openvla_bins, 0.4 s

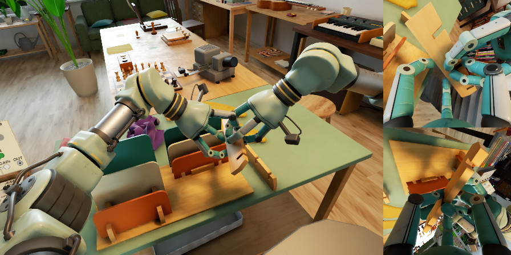R 103 27 563, -61 62 49, -79 -49 -37, 11, tips 0 -15 147, 10 8 144, -10 8 144. L 92 33 568, 79 48 37, 61 -62 -49, 52, tips 0 38 147, 28 -17 146, -26 -17 146. Base. Camera 574, -8 -79 -61

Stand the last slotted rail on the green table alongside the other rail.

128 128 128 128 128 128 0 128 128 128 128 128 128 128 128 128 114 120 122 128 128 128 125 128 137 127 137 123 128 118 123 128 128 128 128
